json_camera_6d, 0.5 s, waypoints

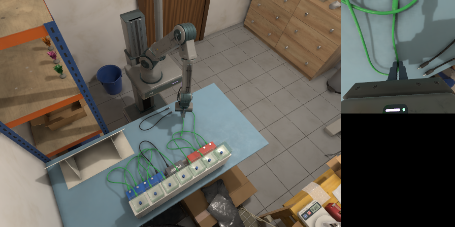R 83 2 1449, -2 46 89, -100 -3 0, 5. Base. Camera 1266, 2 -53 -84
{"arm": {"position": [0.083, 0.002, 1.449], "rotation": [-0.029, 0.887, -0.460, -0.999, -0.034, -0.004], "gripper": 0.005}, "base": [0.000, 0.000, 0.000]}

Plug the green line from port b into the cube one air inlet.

{"arm": {"position": [0.118, -0.046, 1.461], "rotation": [-0.490, 0.774, -0.401, -0.872, -0.421, 0.251], "gripper": 0.000}, "base": [0.000, 0.000, 0.000]}
